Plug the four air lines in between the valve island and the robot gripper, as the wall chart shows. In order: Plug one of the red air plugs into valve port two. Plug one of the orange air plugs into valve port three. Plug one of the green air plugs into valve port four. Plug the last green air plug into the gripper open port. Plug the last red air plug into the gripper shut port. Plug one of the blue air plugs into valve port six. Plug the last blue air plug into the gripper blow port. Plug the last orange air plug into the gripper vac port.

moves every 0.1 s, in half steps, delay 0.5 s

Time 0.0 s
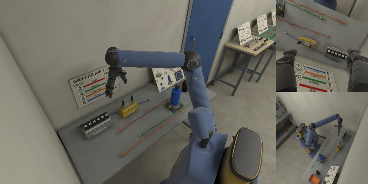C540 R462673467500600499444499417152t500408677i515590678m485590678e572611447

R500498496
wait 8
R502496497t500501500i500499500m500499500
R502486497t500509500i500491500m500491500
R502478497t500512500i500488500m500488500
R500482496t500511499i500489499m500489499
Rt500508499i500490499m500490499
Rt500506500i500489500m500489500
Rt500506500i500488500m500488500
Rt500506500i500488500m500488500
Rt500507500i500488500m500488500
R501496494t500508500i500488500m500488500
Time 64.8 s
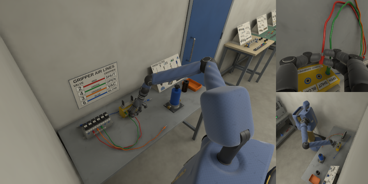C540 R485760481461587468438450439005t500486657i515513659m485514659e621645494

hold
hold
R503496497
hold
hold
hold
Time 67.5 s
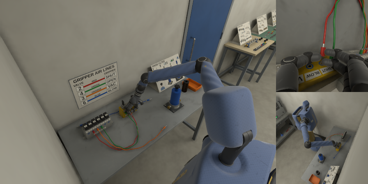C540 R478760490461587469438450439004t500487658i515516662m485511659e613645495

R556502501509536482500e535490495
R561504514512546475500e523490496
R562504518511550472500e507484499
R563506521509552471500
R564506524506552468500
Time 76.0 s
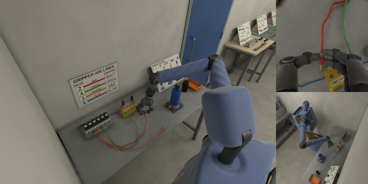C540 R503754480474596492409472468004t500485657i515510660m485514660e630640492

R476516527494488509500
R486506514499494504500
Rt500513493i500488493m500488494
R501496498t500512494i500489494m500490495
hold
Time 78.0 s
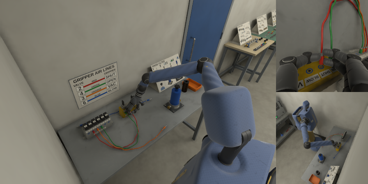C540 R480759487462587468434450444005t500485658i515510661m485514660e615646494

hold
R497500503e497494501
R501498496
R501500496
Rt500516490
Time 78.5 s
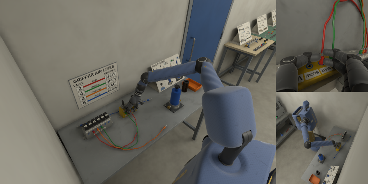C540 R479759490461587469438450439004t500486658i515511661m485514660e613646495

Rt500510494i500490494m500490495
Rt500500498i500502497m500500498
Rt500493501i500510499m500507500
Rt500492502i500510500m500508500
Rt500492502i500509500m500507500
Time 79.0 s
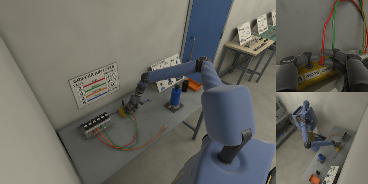C540 R479759489461587469438450439004t500485658i515511661m485514660e614645495

R501496496t500497500i500503500m500503500
hold
Rm500499500
hold
hold
hold
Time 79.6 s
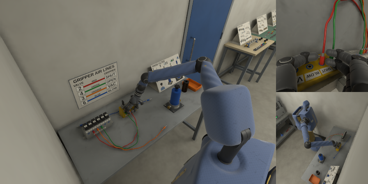C540 R479760490461587469438450439023t500477659i515522660m485522660e614645495

R507480503
R517464505500502500500
R531452493503516497500
R544452483506532491500
R550464499507546488500
R552480525506554485500e547492491
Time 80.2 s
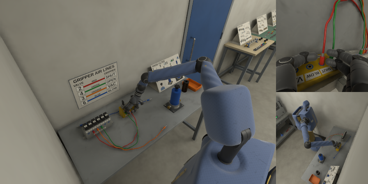C540 R479759490461587469438450439022t500477658i515522660m485521660e614645495

R553496551504556484500e529494492
R550502568503556482500e517494496
R549504576503558482500e507496499
R549504576501558481500e497498501
R549504576499558482500e488496502
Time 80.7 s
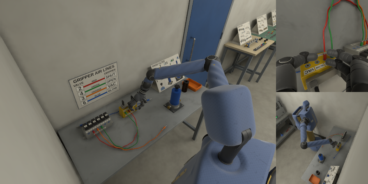C540 R491749492461591486418458461022t500477658i515522660m485521660e630641492

R548506578497558481500e477492504
R548504578497558481500
R550504579494558483500
R550506579492558482500
R550506579492558484500e456502508
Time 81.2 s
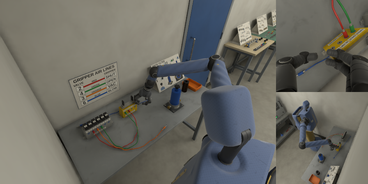C540 R505751513473596504404472511022t500477658i515522660m485521660e632640491

R544510574491558485500e451502508
R539518563490556487500e451512508
R525532540491548490500e451522508
R514538519492538493500e458526507
R503522503497520497500
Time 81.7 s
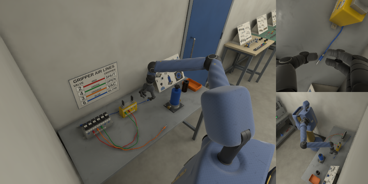C540 R518753533489599507418487556022t500477658i515522660m485521660e628640492

hold
hold
R501496496500500500500
hold
hold
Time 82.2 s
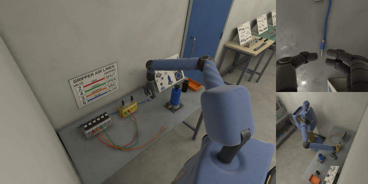C540 R526761545500600500450500587022t500477658i515522660m485521660e617643494

R488510493500498500500
R477522487t500502499i500498499m500498499
R472532484500496500500t500502500i500498500m500499500
R474534485t500503499i500498499m500498499
R481528488t500506497i500495498m500495498
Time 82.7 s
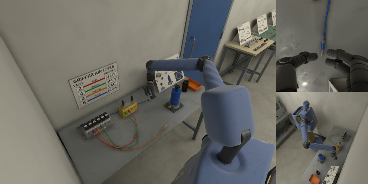C540 R526761545500600500450500587022t500477658i515522660m485521660e617643494

R490524492t500501500i500499500m500499500
R498520495502500501500t500498502i500501502m500501502
R500518496i500502502
R500510496m500502501
Rt500504501i500497501m500497501
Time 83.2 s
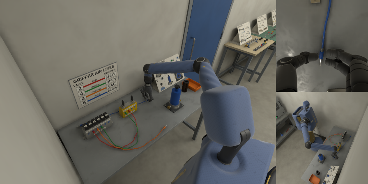C540 R519770542500600499449501586015t500481657i515519659m485518659e611647495

Ri500496501m500496501
Rt500504501i500496501
Rt500500501i500496501m500499501
R501508496t500498501i500496501m500501501
Ri500495500
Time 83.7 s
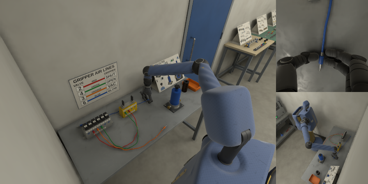C540 R519773542500600500449500586016t500480658i515519659m485518659e610649495

Ri500499501
Rt500505498i500496499m500496499
Rt500511494i500492496m500491496
Rt500516491i500488493m500487493
Ri500488494m500487494
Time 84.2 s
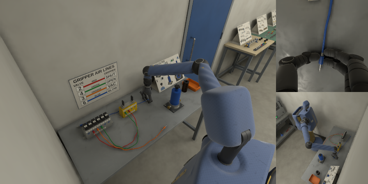C540 R519773542500600500449500586009t500483658i515513659m485515659e610649495

hold
hold
Rt500514492
hold
hold
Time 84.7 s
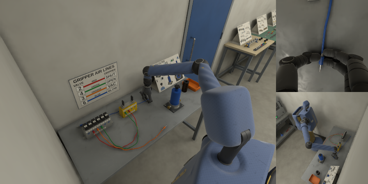C540 R519773542500600500449499586005t500485656i515512658m485514658e610649495

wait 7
R502484494e494492500
R502462494501498498500e498478499
R501430496509486499500
R502404494517474500500t500515492i500487493m500486493
R516388493523464501500
R526380493525460502500e572452486
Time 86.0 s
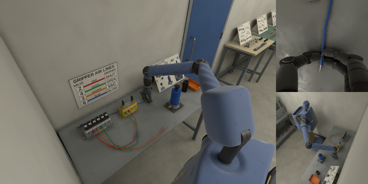C540 R519773542500600500449500586005t500485657i515512659m485514659e610648495

R536378495526458504500e590456480
R541380495526458504500e603470475
R543382494526458506500e614486468
R541380495526458510500e616498463
R542378498525458512500
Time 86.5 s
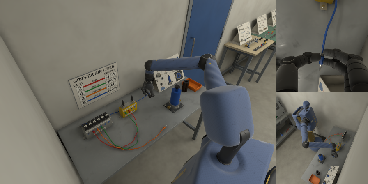C540 R522748542497599517429486569005t500486657i515512660m485514660e624636492

R544380498523458512500
R543382500523458513500
R540382501522458515500
R542380504520458519500
R543380505520458521500
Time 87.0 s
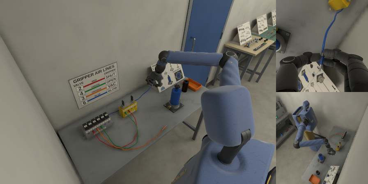C540 R533715542478591536411466530005t500486657i515512660m485514660e656633483

R543380506520458521500
R542380508519458523500
R541380510516456524500
R540380512514456525500
R540380512513456527500
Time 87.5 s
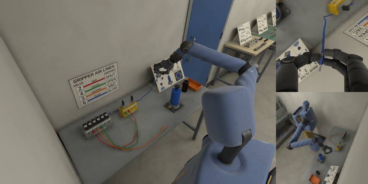C540 R544683543450577539414451485005t500486657i515512660m485514660e684644469

R545384507511458526500
R554398483508464523500
R564422455505472519500e520526482
R567458424502484512500e534550469
R562486395e542566459
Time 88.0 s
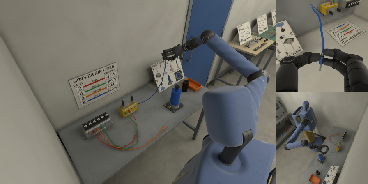C540 R555651546422558523440440447005t500486657i515512660m485514660e695651461

R517522393497496492500e526544472
R462546403493496480500
R425560418493496475500
R413564426493496475500
R414564429492496477500
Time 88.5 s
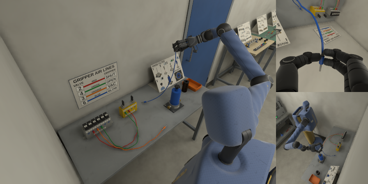C540 R570634535411545509461437433005t500486657i515512660m485514660e700657456

R417560428494498478500
R418560426496498479500
R415560427496498479500
R414560429496498479500
R414560429498496478500e442444543
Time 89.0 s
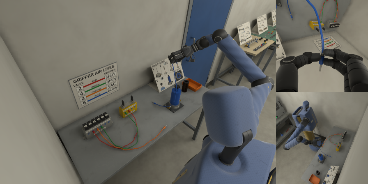C540 R555651510422562504451442435005t500486657i515512660m485514660e699656457

R417560428498496478500e433438544
R419558428497498480500e422440544
R419562428497498480500e408440545
R419564428498498478500
R421564427498498478500
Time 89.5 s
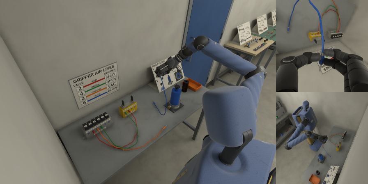C540 R532669491436577501441451436005t500486657i515512660m485514660e685642468

R421566427500498478500e380448540
R425568429500498478500e370450534
R426568427500498478500e361460530
R430570428499498480500e357474524
R431570431501498481500e355478517
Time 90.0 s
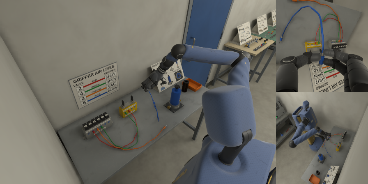C540 R510687472453588498433463436005t500486657i515512660m485514660e656624481

R434570433501498481500e350484508
R435572431502498479500e346494502
R435572431502498479500e344502495
R435572431501498481500i500486493e346512487
R435574437501498481500t500514492i500487493m500486493e344516476
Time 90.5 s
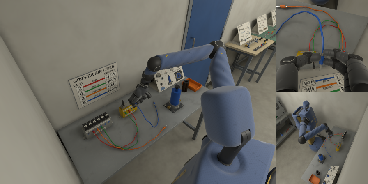C540 R490707454472596498428478435005t500486657i515512660m485514660e616612488

R434578443504498480500t500515491i500486492m500485492
R433582469502498484500
R433588505501498492500
R440584536i500486493e445556493
R451572552502500501500e463546496
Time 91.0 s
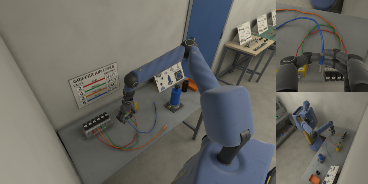C540 R472728436492600499426493433004t500486657i515512660m485514660e571612485

R458556552e475540498
R462546545e481534499
R469532539
R474518533
R485508522
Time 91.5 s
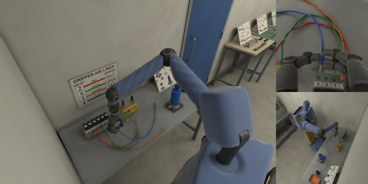C540 R455751439501600499426500432004t500486657i515511660m485514660e546624480

R494500509t500514492i500487493m500486493
R499496502t500511495i500490495m500489495
Rt500511494
hold
hold
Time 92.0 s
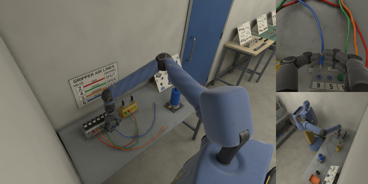C540 R447760448501600500426500432004t500486657i515511660m485514660e542629479

hold
hold
hold
R494496504
R487494510
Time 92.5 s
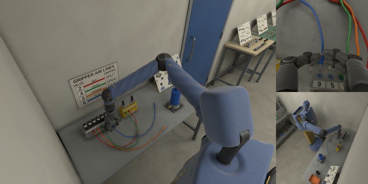C540 R447760449500600500426500432005t500486658i515511660m485514661e542630479

R486496514500502500500
R486496514
R487498512500502500500
R487496512500504500500
R488496514
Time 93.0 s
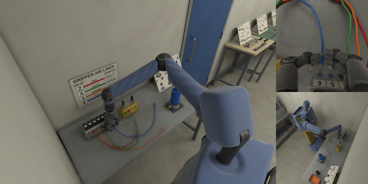C540 R446760450500600500426500432005t500486658i515511660m485514661e541630479

R487498516t500513493i500488494m500487493
R484498519502498501500t500515491i500487493m500485492
R484500519502494501500t500516490i500486492m500484491e488496493
R482500523502494501500
R481500525500496500500
